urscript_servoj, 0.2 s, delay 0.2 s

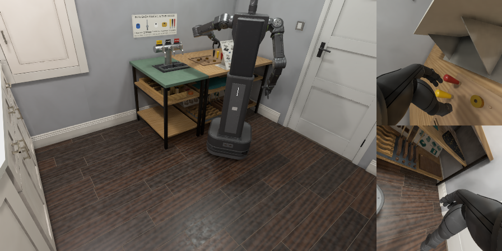R joints -40 14 -1 83 -1 -11 2, 164 -301 600, -7 -18 -98, 99 13 -10, 81, tips 13 -10 103, 18 89 104, 3 90 105, -11 90 102, -24 88 86. L joints 40 59 -49 86 89 -45 -51, 562 313 931, 23 5 -97, -54 84 -8, 47, tips 13 -10 105, 20 -68 106, 5 -69 105, -8 -34 56, -18 -33 50. Torso joints 802. Base. Camera -1979 40 1515, 82 17 -55, 24 -97 5
servoj([-0.6959, 0.2365, -0.0094, 1.4569, -0.0226, -0.1995, 0.0356]) # right
rq_move(0) # right
set_thumb([0.013, -0.010, 0.103]) # right
set_index([0.018, 0.089, 0.104]) # right
set_middle([0.003, 0.090, 0.105]) # right
set_ring([-0.011, 0.090, 0.102]) # right
set_little([-0.024, 0.088, 0.086]) # right
servoj([0.6999, 1.0326, -0.8593, 1.5051, 1.5585, -0.7896, -0.8983]) # left
rq_move(108) # left
set_thumb([0.013, -0.010, 0.105]) # left
set_index([0.020, -0.068, 0.106]) # left
set_middle([0.005, -0.069, 0.105]) # left
set_ring([-0.008, -0.034, 0.056]) # left
set_little([-0.018, -0.033, 0.050]) # left
set_torso([0.802])
set_base([0.000, 0.000, 0.0000])

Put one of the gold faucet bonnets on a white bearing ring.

servoj([-0.6951, 0.2365, -0.0096, 1.4552, -0.0226, -0.1986, 0.0356]) # right
servoj([0.6851, 0.8282, -0.8892, 1.1592, 1.5986, -0.8249, -0.9925]) # left
rq_move(107) # left
set_thumb([0.013, -0.009, 0.105]) # left
set_middle([0.005, -0.070, 0.105]) # left
set_ring([-0.009, -0.034, 0.056]) # left
set_base([0.000, 0.000, -0.0001])
